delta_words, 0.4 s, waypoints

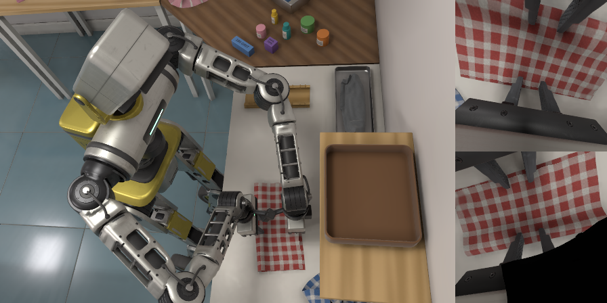R -114 1206 372, 26 97 0, -1 0 -100, 32. L -6 1208 372, -2 100 0, 0 0 100, 34. Base. Camera 1222, -15 88 46, 98 17 0

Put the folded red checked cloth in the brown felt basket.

R down 2 tipaway 0 close 6 L down 3 tipaway 0 close 8 B500500500
